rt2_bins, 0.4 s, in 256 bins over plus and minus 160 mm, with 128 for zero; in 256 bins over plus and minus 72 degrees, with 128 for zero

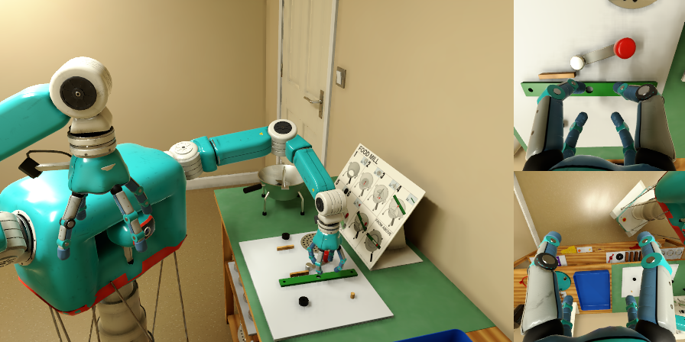R 412 -236 496, 0 0 -100, 0 100 0, 126, tips 0 -73 123, 72 0 123, 0 72 123, -72 0 123. L 488 395 62, 0 0 -100, -4 100 0, 56, tips 0 35 123, 34 0 123, 0 -35 123, -35 0 123. Base. Camera 892 -527 830, -53 74 -42, 82 58 0

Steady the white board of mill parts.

0 128 128 128 128 128 128 0 128 128 128 128 128 128 128 128 128 128 128 128 128 128 123 128 128 128 144 128 127 128 127 128 128 128 129 128 129 128 128 128 128 128
